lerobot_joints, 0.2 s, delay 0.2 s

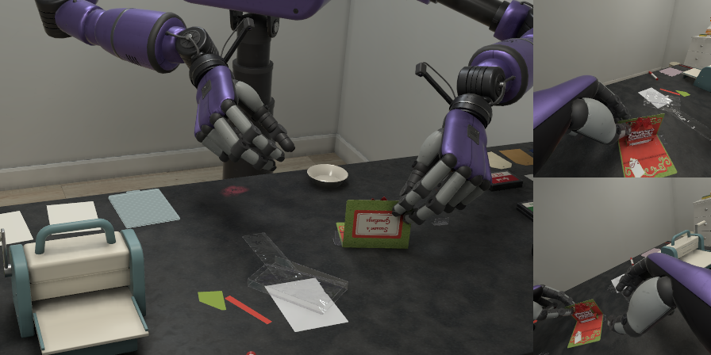R joints 77 1 -87 83 23 -39 120, 781 395 169, -1 82 -57, 99 6 8, 70, tips 26 33 217, 41 130 220, 11 130 219, -17 70 115, -37 68 104. L joints -7 74 8 106 60 -36 62, 768 681 96, 37 -45 -81, -85 -51 -11, 0, tips 26 -72 217, 41 -93 219, 11 -94 218, -18 -75 98, -39 -73 89. Torso joints 404. Camera 2284 968 875, -84 -33 -43, -39 92 6
{"right_j1.pos": 77.4, "right_j2.pos": 0.9, "right_j3.pos": -86.7, "right_j4.pos": 82.9, "right_j5.pos": 23.1, "right_j6.pos": -39.4, "right_j7.pos": 119.6, "right_grip.pos": 42, "right_thumb_x.pos": 26.5, "right_thumb_y.pos": 33.1, "right_thumb_z.pos": 217.5, "right_index_x.pos": 41.1, "right_index_y.pos": 129.7, "right_index_z.pos": 219.8, "right_middle_x.pos": 10.7, "right_middle_y.pos": 129.9, "right_middle_z.pos": 219.4, "right_ring_x.pos": -17.2, "right_ring_y.pos": 70.4, "right_ring_z.pos": 115.4, "right_little_x.pos": -37.1, "right_little_y.pos": 68.1, "right_little_z.pos": 104.5, "left_j1.pos": -7.2, "left_j2.pos": 73.5, "left_j3.pos": 7.5, "left_j4.pos": 106.5, "left_j5.pos": 59.9, "left_j6.pos": -36.3, "left_j7.pos": 61.6, "left_grip.pos": 0, "left_thumb_x.pos": 26.3, "left_thumb_y.pos": -71.9, "left_thumb_z.pos": 216.7, "left_index_x.pos": 41.2, "left_index_y.pos": -92.6, "left_index_z.pos": 218.6, "left_middle_x.pos": 10.6, "left_middle_y.pos": -93.9, "left_middle_z.pos": 218.1, "left_ring_x.pos": -17.7, "left_ring_y.pos": -74.8, "left_ring_z.pos": 98.4, "left_little_x.pos": -38.6, "left_little_y.pos": -73.0, "left_little_z.pos": 88.7, "t1.pos": 403.7}

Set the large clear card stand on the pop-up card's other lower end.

{"right_j1.pos": 77.5, "right_j2.pos": 1.0, "right_j3.pos": -86.9, "right_j4.pos": 82.8, "right_j5.pos": 23.7, "right_j6.pos": -39.0, "right_j7.pos": 119.3, "right_grip.pos": 42, "right_thumb_x.pos": 26.5, "right_thumb_y.pos": 33.2, "right_thumb_z.pos": 217.5, "right_index_x.pos": 41.1, "right_index_y.pos": 130.0, "right_index_z.pos": 219.8, "right_middle_x.pos": 10.7, "right_middle_y.pos": 130.0, "right_middle_z.pos": 219.3, "right_ring_x.pos": -17.2, "right_ring_y.pos": 70.3, "right_ring_z.pos": 115.3, "right_little_x.pos": -37.3, "right_little_y.pos": 68.1, "right_little_z.pos": 104.7, "left_j1.pos": -9.3, "left_j2.pos": 71.0, "left_j3.pos": 11.5, "left_j4.pos": 107.5, "left_j5.pos": 52.7, "left_j6.pos": -40.7, "left_j7.pos": 68.2, "left_grip.pos": 0, "left_thumb_x.pos": 28.6, "left_thumb_y.pos": -92.7, "left_thumb_z.pos": 209.1, "left_index_x.pos": 38.6, "left_index_y.pos": -83.7, "left_index_z.pos": 214.7, "left_middle_x.pos": 10.0, "left_middle_y.pos": -85.1, "left_middle_z.pos": 213.6, "left_ring_x.pos": -18.1, "left_ring_y.pos": -75.3, "left_ring_z.pos": 98.2, "left_little_x.pos": -37.6, "left_little_y.pos": -72.5, "left_little_z.pos": 89.3, "t1.pos": 403.6}
